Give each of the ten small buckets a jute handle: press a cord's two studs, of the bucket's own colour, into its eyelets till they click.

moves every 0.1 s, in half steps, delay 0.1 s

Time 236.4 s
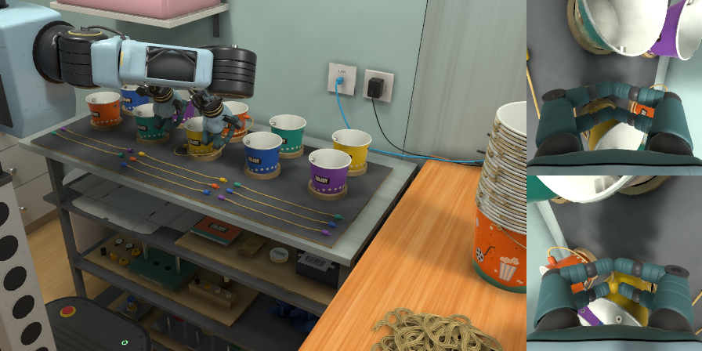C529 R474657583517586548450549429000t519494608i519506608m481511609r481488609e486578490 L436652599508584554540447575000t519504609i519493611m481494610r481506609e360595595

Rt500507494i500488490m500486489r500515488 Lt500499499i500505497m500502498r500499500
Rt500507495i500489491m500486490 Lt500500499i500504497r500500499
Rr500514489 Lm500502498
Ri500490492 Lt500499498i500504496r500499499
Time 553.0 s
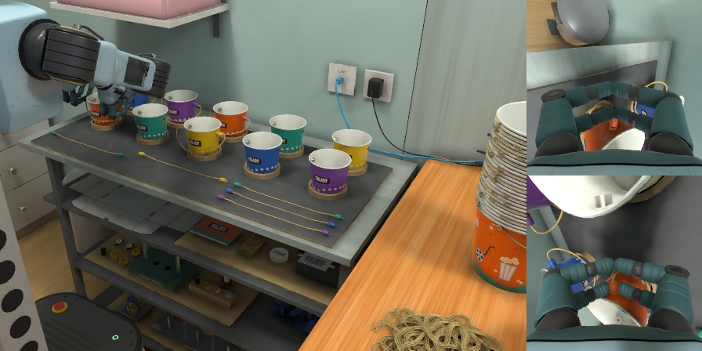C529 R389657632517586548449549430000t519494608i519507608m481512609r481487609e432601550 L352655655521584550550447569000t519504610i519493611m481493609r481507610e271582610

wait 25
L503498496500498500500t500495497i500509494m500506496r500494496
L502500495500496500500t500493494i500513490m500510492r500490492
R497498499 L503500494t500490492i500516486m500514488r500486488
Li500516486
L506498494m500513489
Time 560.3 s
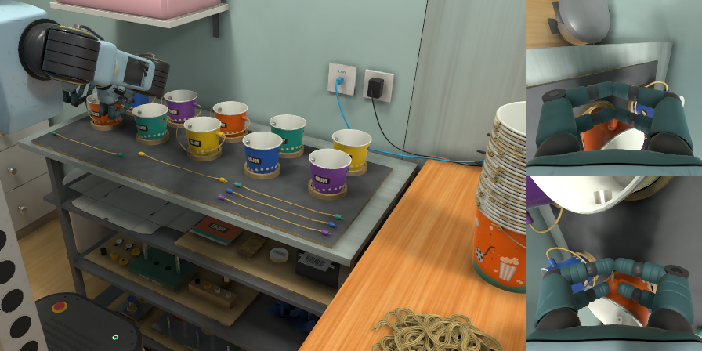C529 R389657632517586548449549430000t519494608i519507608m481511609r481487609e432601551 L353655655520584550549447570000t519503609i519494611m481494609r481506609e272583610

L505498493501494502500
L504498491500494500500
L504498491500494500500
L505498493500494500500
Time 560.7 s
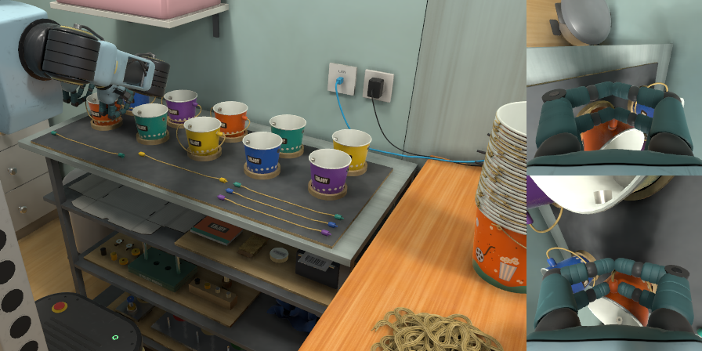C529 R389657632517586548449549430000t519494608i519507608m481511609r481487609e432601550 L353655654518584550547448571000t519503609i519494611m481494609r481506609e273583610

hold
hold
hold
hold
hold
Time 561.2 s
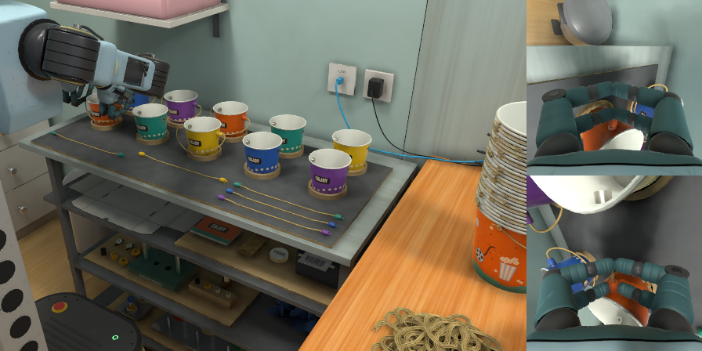C529 R389657632517586548449549430000t519494608i519507608m481511609r481487609e432601551 L352655654517585551545448572000t519503609i519494611m481494609r481506609e273583611

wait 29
L507498492
L509498491502498499500
R493498499 L510498490
R491498500 L512498489
R489498501 L514500488500498500500
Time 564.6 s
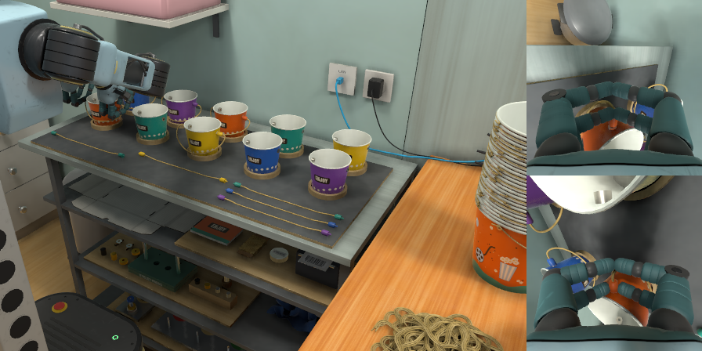C529 R389657632517586548449549430000t519494608i519507608m481511609r481487609e432601551 L352655654517584551544447572000t519503609i519494611m481494609r481506608e273583611

R488498502 L516500487
R486498503 L519500488
R484498504t500502499i500497498m500495497r500505497 L520498487
R484498504t500505496i500492494m500490493r500510493 L520498487
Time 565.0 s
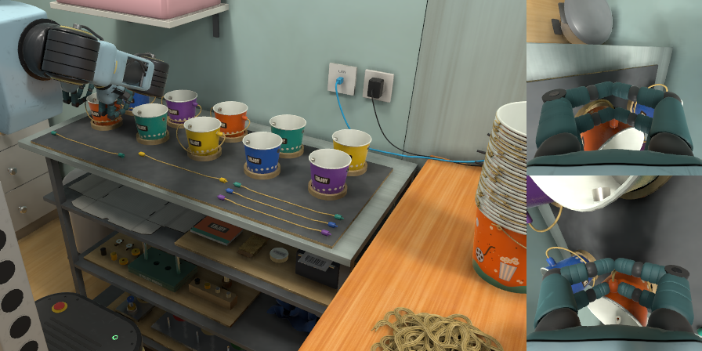C529 R388657632518586548449549430000t519494608i519507608m481511609r481487609e431601551 L353655654516584551544447573000t519503609i519494611m481494608r481506608e273583611

R482498505500500500500t500508494i500488490m500486489r500514489 L522498486
hold
Rr500514490
Ri500490492m500487491
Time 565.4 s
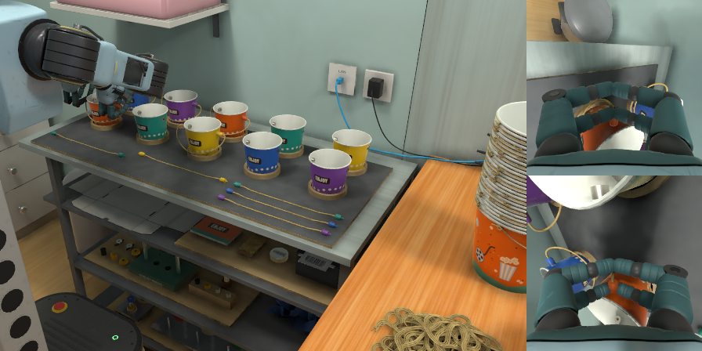C529 R388657633517586548448549430000t519495607i519506607m481510608r481488608e431601551 L353655654516584551544447573000t519503609i519494611m481494609r481506609e274584611

hold
hold
hold
hold
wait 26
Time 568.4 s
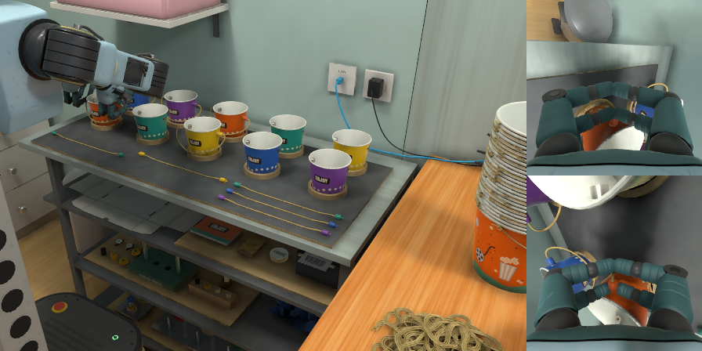C529 R388657633517586548448549430000t519495607i519506607m481510608r481488608e431601551 L353655654516584551544447573000t519503609i519494611m481494609r481506609e274584611

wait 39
R488496502 L512498489
R489496501500500500500t500503497i500494494m500491493r500510493 L510498493t500495495i500511490m500509492r500491492
R494498501t500495500i500503499m500499498r500503498 L506498494t500504498i500501495m500499497r500501497
R499498498t500489502i500510502m500506501r500496501 L503496496500500500500t500511500i500492498m500491500r500509500
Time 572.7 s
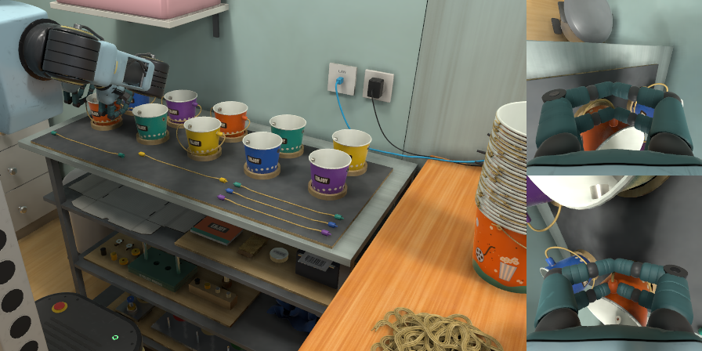C529 R388657633517586548448549430000t519495607i519506607m481510608r481488608e431601551 L353656654516584551544447573000t519504609i519494610m481494609r481506609e274584611

R505494493500502496500t500489502i500511502m500507501r500495501 L500492496501500497500t500511500i500491499m500490500r500510500
R513486486499502489500m500507501r500495501 L495488498500498496500m500491501r500509501
R520472478500502482500i500504501m500505501 L491480496499498489500m500495501r500505501
R521458471499500476500m500501500r500499500 L488468490499500485500m500499500r500501500
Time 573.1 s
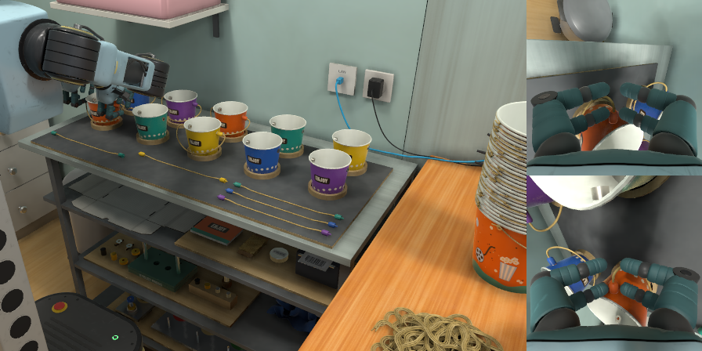C529 R389656632519586548449551430016t519483609i519516609m481517609r481483609e432600551 L353655654518584551543447573013t519515609i519486609m481484609r481516609e272583610

R522450464497496477500 L483460484499504485500r500499500
R519446458493488479500 L476454481498514492500m500501500
R517444450484460479500t500502498i500497498m500497498r500503498 L463448481499544512500
R512444446473430474500t500501500i500499500m500499500r500501500 L453444480503574530500
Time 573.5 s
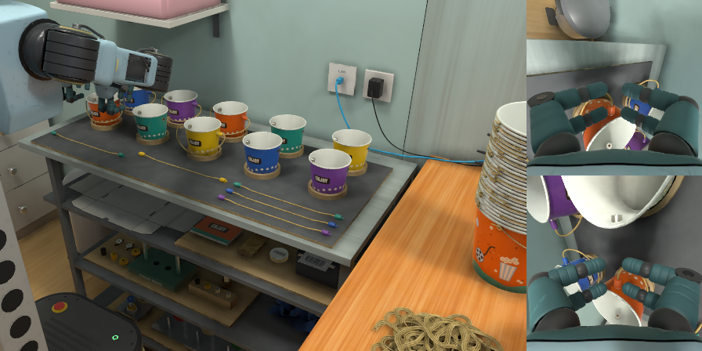C529 R392649627528584548458555428017t519483609i519517609m481517609r481483609e436596551 L350649652525583549542445572015t519516609i519485609m481484609r481516609e265579606

R508454442463408470500t500503499i500496498m500496498r500504498 L454452472506596545500
R504466439460400467500t500505498i500492496m500492496r500508496 L462466462507604548500
R499482439461400469500t500500501i500501501m500500501r500500501 L474482451508604550500
R497492438462400470500 L482492444509600547500
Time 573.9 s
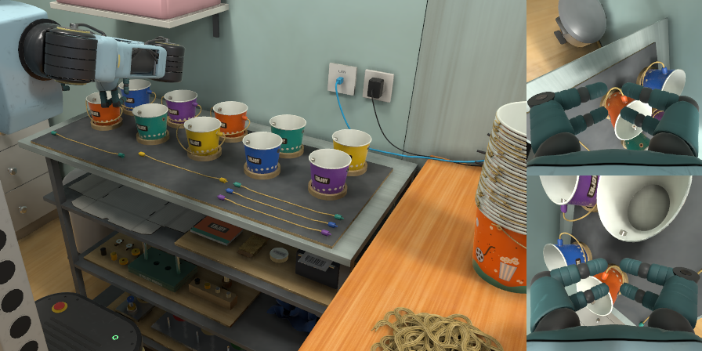C529 R393642619521587544498546411010t519486608i519512607m481513607r481487607e443590549 L344642648528588540577455546015t519516609i519485609m481484609r481516609e259576601

R491500437464402471500 L491500439510598544500
R489504436467400472500 L495504435508598541500
R490508438469400476500 L499506435507600539500
R490510442470400477500 L502508436505600536500
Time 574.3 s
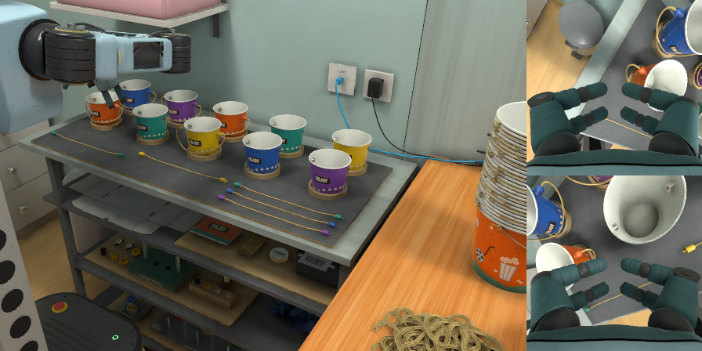C529 R392642608514593535557522421014t519485609i519515609m481515609r481485609e449584547 L342642638524593529597479489015t519516609i519485609m481484609r481516609e257575599

R492510447471400479500 L504510439504602534500e512496514
R494514451474398480500 L507514444503602532500
R498518454475392484500 L509518448503608530500
R502524453476388485500 L510524450502612529500
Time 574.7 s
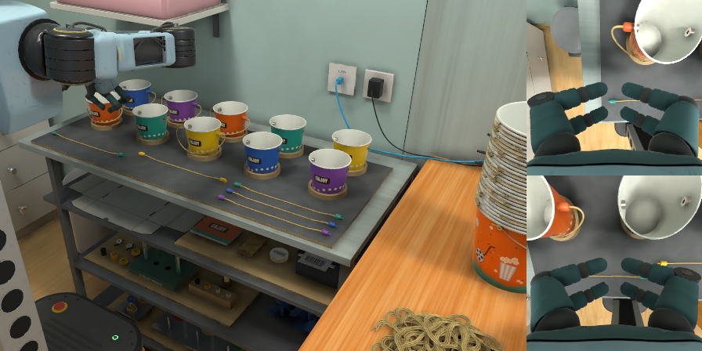C529 R390644600508596526592503461014t519485609i519515609m481516609r481485609e451580546 L342644628519596520579497438015t519516609i519485609m481484609r481516609e259575601

R506530452477382487500 L511530449501618527500
R505534450479380491500 L510534450499620523500
R506538452481382494500 L508538451497618520500
R506542456485390497500 L504540457495610516500
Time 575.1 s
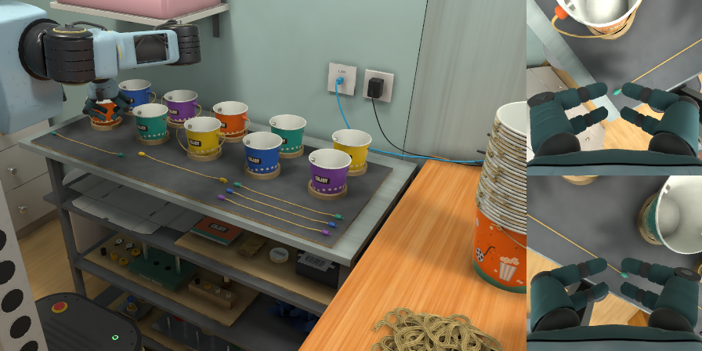C529 R391648593502598518599496516014t519485609i519515609m481516609r481485609e454579544 L343648621515598510534505406015t519516609i519485609m481484609r481516609e262576604

R505542463487404498500 L503542462495596512500
R503544471491420500500 L501542472495580507500e523504517
R500544479494438501500 L499544480496562505500e521508514
R500548487496450500500 L498548488497550504500e521508514
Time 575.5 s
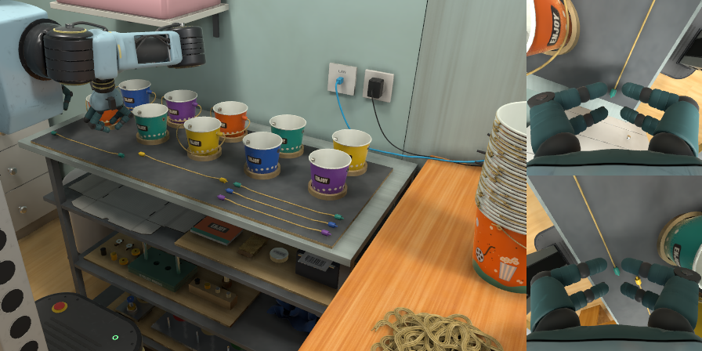C529 R391655587495599510576497565015t519485609i519515609m481516609r481485609e456580542 L344655615510599501479503402015t519516609i519485609m481484609r481516609e266578607

R499550494496462500500 L499550494499538503500
R500552496498468501500 L500550496499532503500
R499544498498476501500 L501544497498524501500
R501536497500482500500 L501536497498516501500
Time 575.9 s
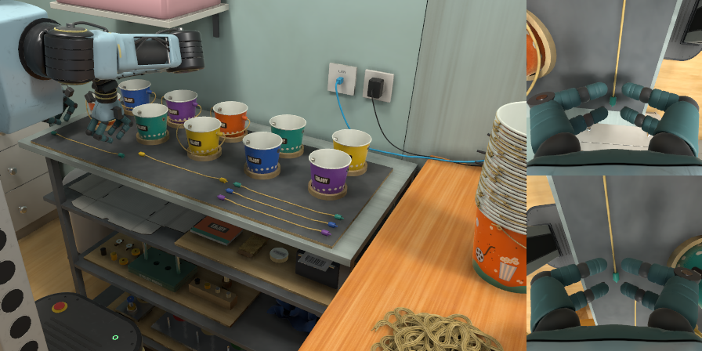C529 R391664586493600505556500583015t519485609i519515609m481516609r481485609e454584543 L344664614508600497454501411015t519516609i519485609m481484609r481516609e269580609

R501522497 L501522497500510500500
hold
R501504497
hold
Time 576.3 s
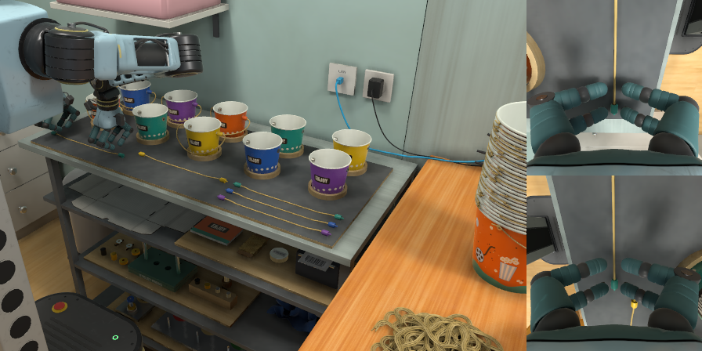C529 R391668586493600505551500586015t519485609i519515609m481516609r481485609e454586543 L344668614507600496449500414015t519516609i519485609m481484609r481516609e270581609

hold
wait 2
R501506497 L499506498
R499514498 L501514497500498500500
R499524498499502503500 L501524497
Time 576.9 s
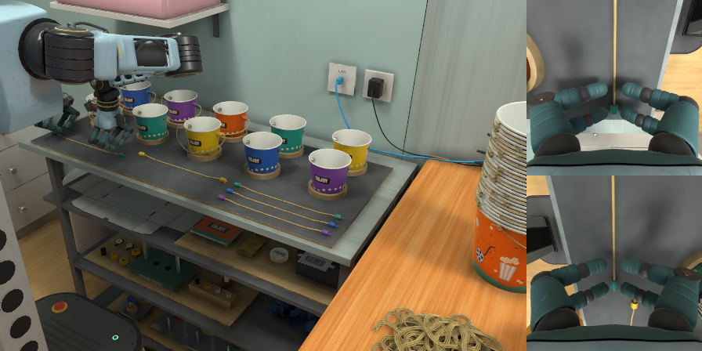C529 R391668586493600505551500586015t519485609i519515609m481516609r481485609e454586543 L344668614507600496449500414015t519516609i519485609m481484609r481516609e270581609

R500530500 L502530499
R502530499 L502530499500498500500
R502526499500502500500 L501524497500498500500
L501516497
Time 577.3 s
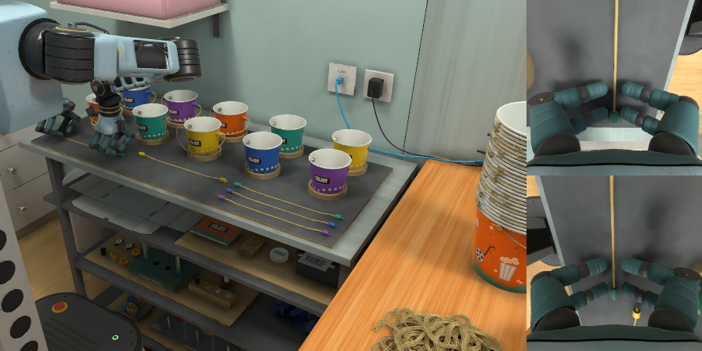C529 R391673586492600504552501586015t519485609i519515609m481516609r481485609e453589543 L344673614507600495450500413015t519516609i519485609m481484609r481516609e272583610

hold
hold
Rt500505500i500495500m500495500r500505500 Lt500496500i500505500m500505500r500495500
hold
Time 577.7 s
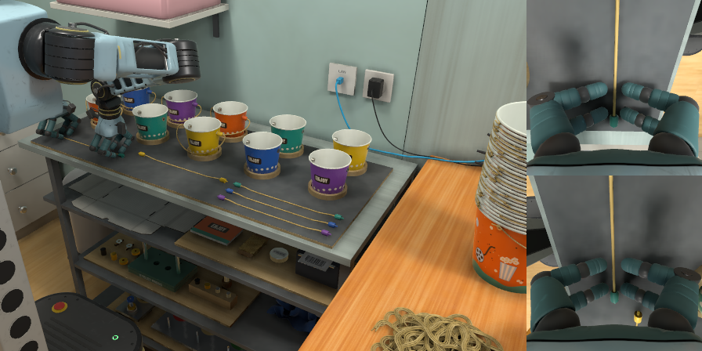C529 R391674586492600504552500585014t519485609i519515609m481516609r481485609e452589543 L344674614507600496451500413015t519516609i519485609m481484609r481516609e273583610

Rt500505500i500495500 Lt500496500i500505500
Rt500505500i500495500m500496501r500505501 Lt500496501i500505501m500504501r500496501
Rt500505500i500495500m500496501 Lt500496501i500505501m500504501r500496501
Rt500505500i500495501m500496501r500505501 Lt500495500i500505500m500504501r500496501
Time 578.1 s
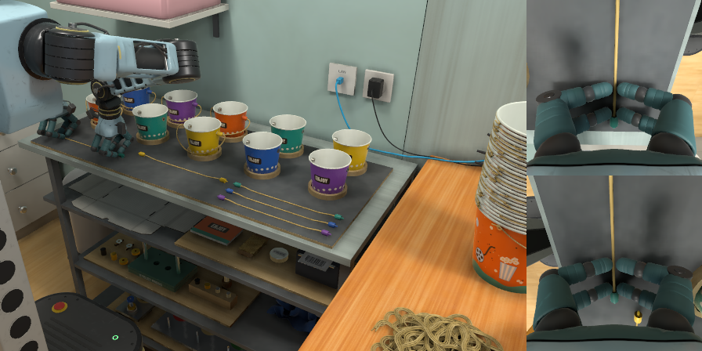C529 R391674586492600504552500585000t519493609i519508609m481510609r481491609e452589543 L344674614507600496451500413001t519509609i519492609m481490609r481510609e273583610

Rt500505500i500495500m500495500r500505500 Lt500495500i500504500m500505501r500495501
Rt500505500i500495500m500495500r500505500 Lt500495499i500505499m500505500r500495500
Rt500506499i500494499m500495500r500506500 Lt500495499i500506499m500505500r500495500
Rt500505498i500493498m500499499r500506499 Lt500494499m500501500r500495500
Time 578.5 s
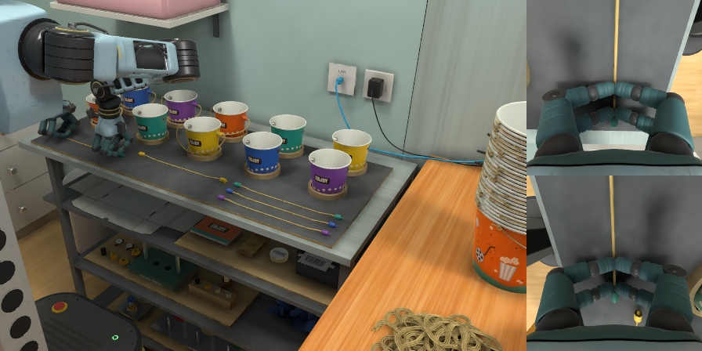C529 R391674586492600504552500585000t519495611i519507611m481508610r481493610e452589543 L344674614507600496451500413000t519506610i519494611m481493610r481508610e273583610

Rt500503497i500496496m500497498r500503498 Lt500497498i500504497m500503498r500497498
Rt500505496i500493494m500494496r500505496 Lt500496496i500507494m500506496r500494496
Rt500506495i500492494m500493496r500505496 Lt500496496
hold
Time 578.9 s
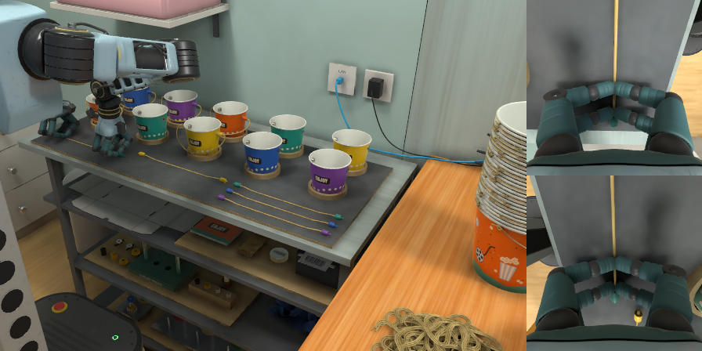C529 R391674586492600504552500585000t519496611i519507611m481508610r481494610e452589543 L344674614507600496451500413000t519505610i519494611m481493609r481507609e273583610

Rt500505496 L499500498
R498496496 L498494496
R497488495 L497488495
R496478493 L498478492
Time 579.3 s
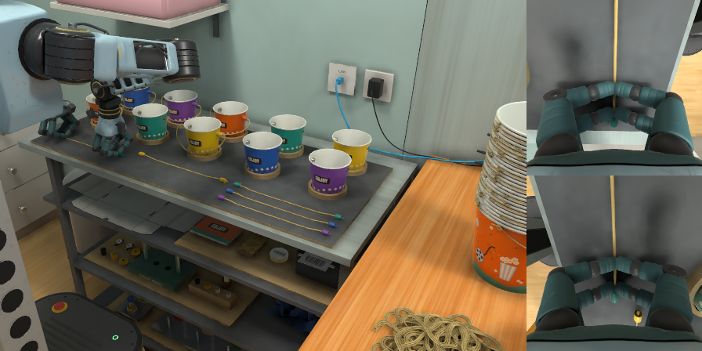C529 R391674586492600504552501585000t519496611i519507611m481507610r481494610e452589543 L344674614507600496451500413000t519505610i519494611m481493609r481507609e272583610

R496468493i500494495m500495497r500504497 L499468494i500506496m500505497r500496497
R498460496t500504497i500494496m500496498 L502458495t500497498i500505497m500504498r500496498
R500454500500498500500 L505452497500502500500
R500454504m500496497 L506452499
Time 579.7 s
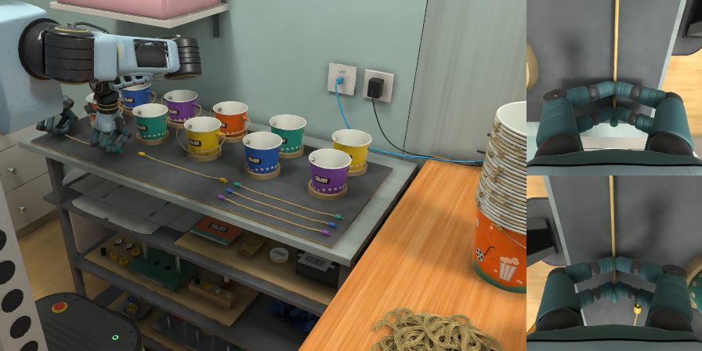C529 R390668586492600504552500585000t519496611i519507611m481507610r481494610e454586543 L344668613508600496451500413000t519505610i519494611m481493610r481507610e270581609

R500458504 L505458502t500496497i500506496m500505497
R501470502500498500500m500495497r500505497 L504472500500502500500r500495497
Rt500505496i500493495 L502484499i500507495m500506496r500495496
Ri500492495m500494496r500506496 Lt500495497r500494496
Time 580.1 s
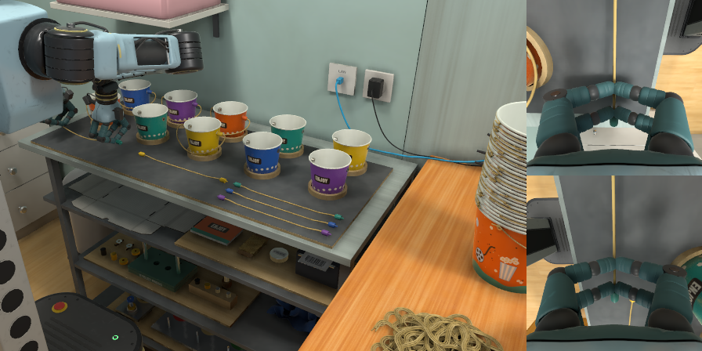C529 R390663586492600504551500586000t519496611i519507611m481507610r481494610e454583543 L344663613508600496450500414000t519505610i519494611m481493610r481507610e269580609

hold
hold
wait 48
R502490499504510500500 L503490496504500498500
R504480500508522498500 L506480494507500496500
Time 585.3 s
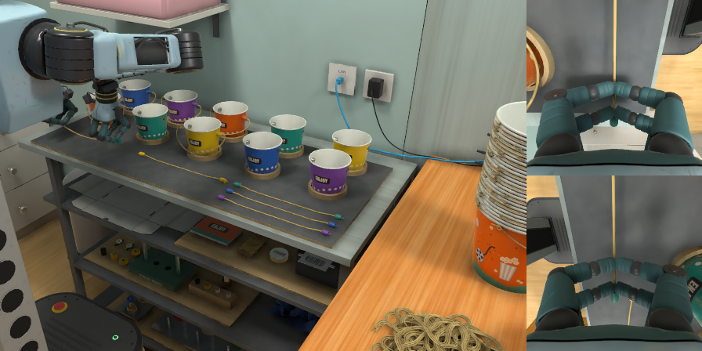C529 R390662586492600504551500586000t519496611i519507611m481507610r481494610e455583543 L344662613508600495449500414000t519505610i519494611m481493610r481507610e269580609

R511468499511538499500 L510468493512498493500
R515460499512548498500 L513462491517498493500
R521458498513558500500 L517460489519498492500
R526460498515566499500 L523462488519498492500
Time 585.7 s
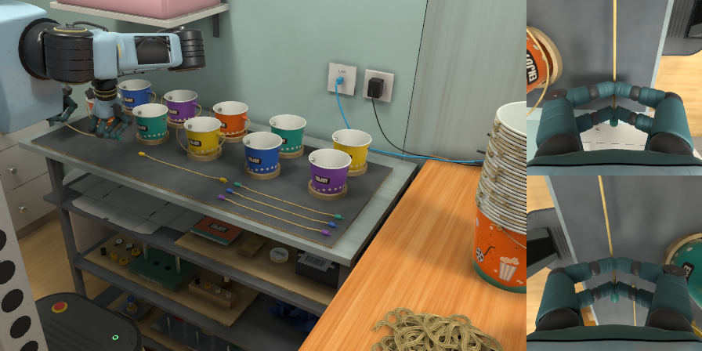C529 R392658587495599511567495574000t519496611i519507611m481507610r481494610e457581541 L346658613511599502450507414000t519505610i519494611m481493610r481507610e268578608

R534462496514576501500 L529464487516498492500
R544462493514584506500 L539464484516498492500
R556462491515594510500 L548464484517498493500
R566464488515600512500 L556466482517498493500e550496530
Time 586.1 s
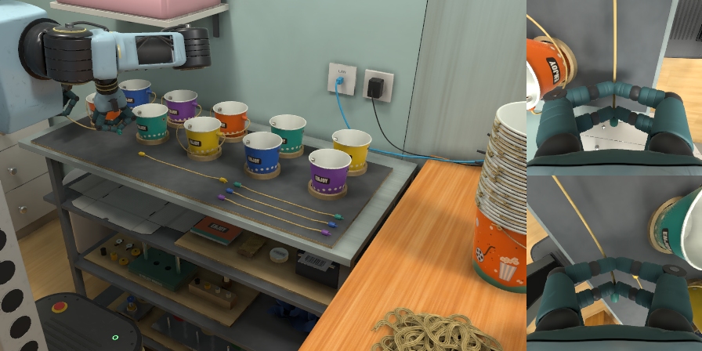C529 R397652587500598520591492541000t519496611i519507611m481507610r481494610e462580536 L350652611515598511452517414000t519505610i519494611m481493610r481507610e270578609

R575468487515608515500 L562468481515498494500
R577470487516610517500 L565472481515496494500
R574476486517612520500 L564478484515496494500
R569482486520610521500 L563482487515496494500
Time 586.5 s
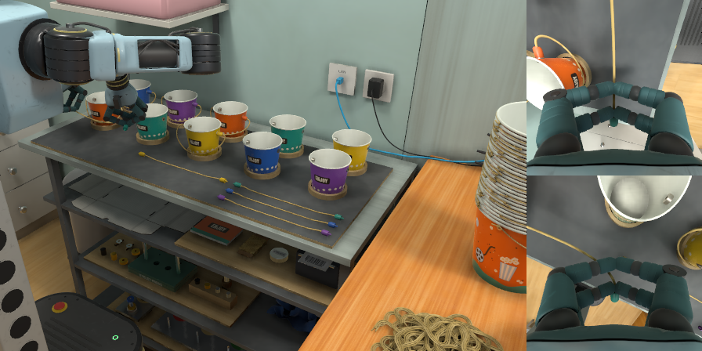C529 R409646585505596527599499484000t519496611i519507611m481507610r481494610e469581526 L360647609518596520454526415000t519505610i519494611m481493610r481507610e279578615

R564488489522608520500e526512446 L561490491515498494500
R559496491523608522500e519514454 L558496494515498494500
R555500493524608524500 L558500499515496494500
R552504495527610524500 L557504501515496494500
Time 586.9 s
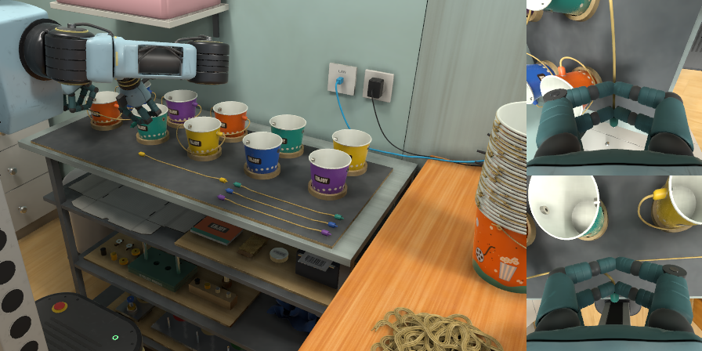C529 R419645584512594533572515432000t519496611i519507611m481507610r481494610e472583517 L370646608520594528456534417000t519505610i519494611m481493610r481507610e290580618

R552508500527608526500 L559506505515496494500
R548510504529606525500 L558508508515496494500
R543514509529598525500 L558508515515496494500
R539514513530588523500 L556510520515498494500
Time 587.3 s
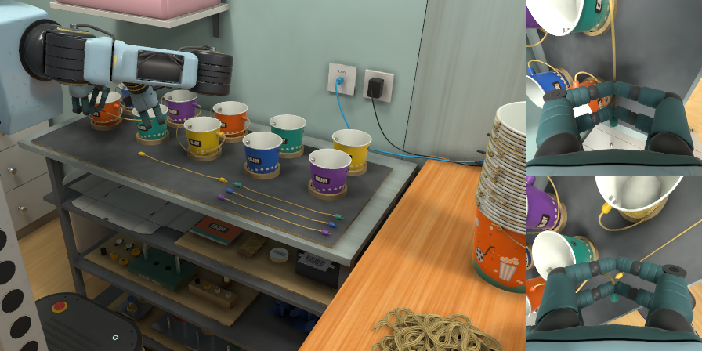C529 R428646584520591537520534408000t519496611i519507611m481507610r481494610e473588512 L379647609521591536459542419000t519505610i519494611m481493610r481507610e301582620

R535518522526576520500 L553512528515498494500
R530522531525562516500 L551514536515500494500
R524530546523552513500 L553518549515500494500
R522538554522542511500e482526525 L554522560515500494500
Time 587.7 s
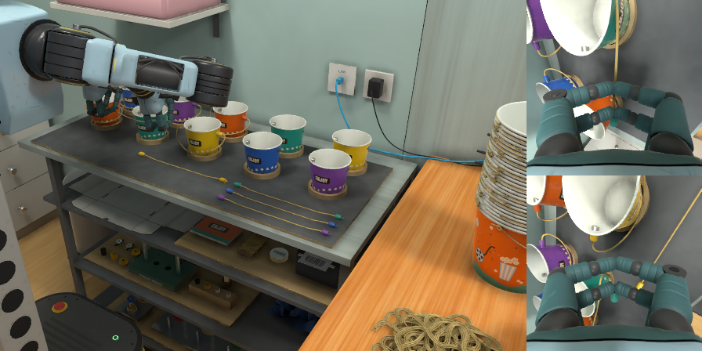C529 R434649588526588541478546414000t519496611i519507611m481507610r481494610e472592512 L388649614523587543461549422000t519505610i519494611m481493610r481507610e308584620

R519538558517532507500 L551522557513500495500
R516532555512520505500 L542518550512500496500
R515522549 L533514537
R513512541 L523510526
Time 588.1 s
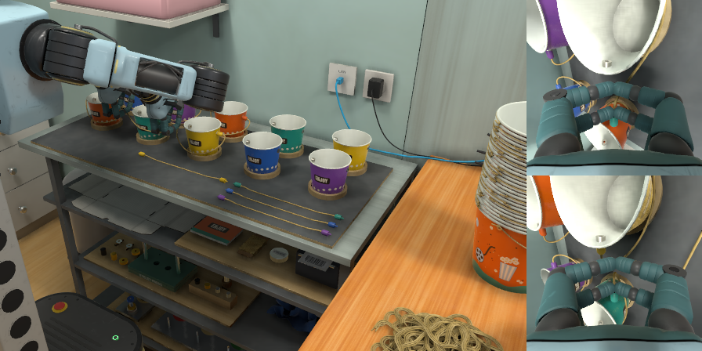C529 R437655597530585543462552424000t519496611i519507611m481507610r481494610e469596516 L396653623525584549462555426000t519505610i519494611m481493610r481507610e313585619

R511506533503502501500 L516506517
R509502522 L509504509
R505500513 L506502503
L504500500
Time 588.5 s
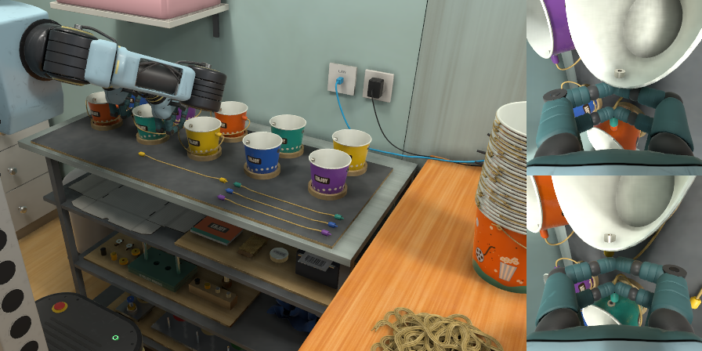C529 R439656602530585544460553425000t519496611i519507611m481507610r481494610e468596518 L399654626525583550462556426000t519505610i519494611m481493610r481507610e315586619

L505500497
hold
hold
hold
